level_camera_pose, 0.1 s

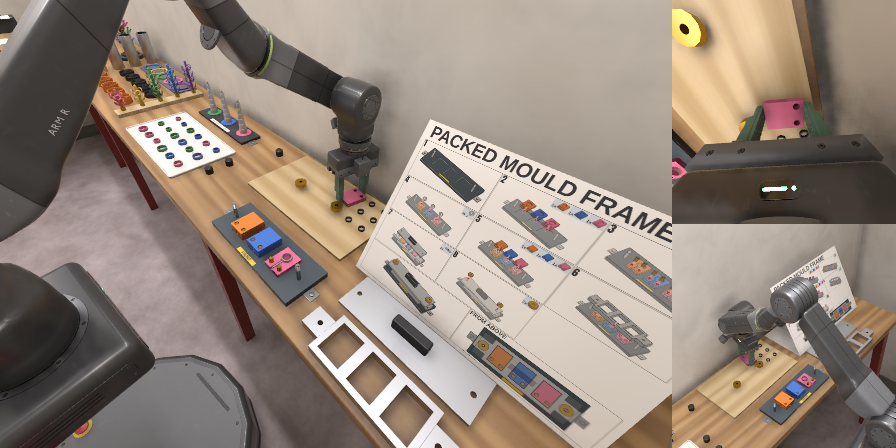R 47 459 586, 0 100 0, 86 0 51, 55. Camera 482, 1 69 72, 100 -2 0
R512615397500600500586500551055

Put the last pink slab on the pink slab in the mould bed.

R511612396500600500586500551053
